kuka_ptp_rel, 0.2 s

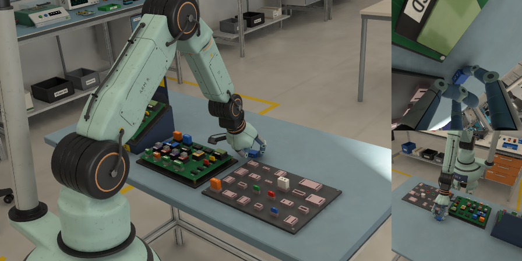R joints -7 38 108 -3 -3 0, 581 75 3, 49 7 -87, 86 14 50, 34, tips 0 28 102, 20 11 148, -20 11 148. Torso joints 286. Base. Camera -464 -789 740, 62 66 -43, 69 -71 -9

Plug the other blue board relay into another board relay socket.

GRIP(18.7)
SET_index({index_x -1.1, index_y -0.3, index_z 0.2})
